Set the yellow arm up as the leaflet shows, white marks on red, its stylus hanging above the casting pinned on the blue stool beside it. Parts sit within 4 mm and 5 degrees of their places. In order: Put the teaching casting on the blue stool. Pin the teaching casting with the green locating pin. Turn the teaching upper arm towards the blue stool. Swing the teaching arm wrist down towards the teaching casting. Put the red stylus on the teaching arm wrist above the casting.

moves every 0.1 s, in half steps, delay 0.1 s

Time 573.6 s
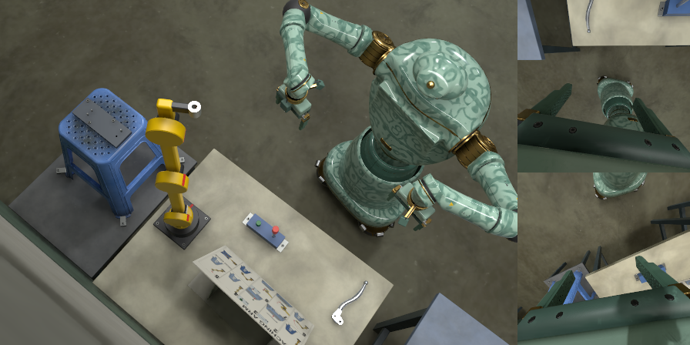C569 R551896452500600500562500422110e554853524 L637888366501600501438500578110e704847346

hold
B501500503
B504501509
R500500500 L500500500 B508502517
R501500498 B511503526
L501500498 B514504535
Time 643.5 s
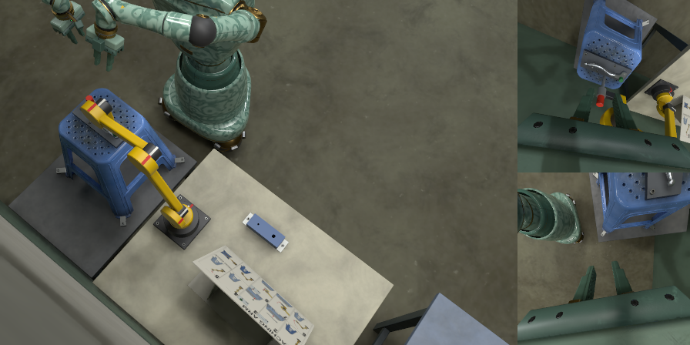C569 R364911530509599494447500415030e338868602 L397883485480592465588501453034e478830486

done
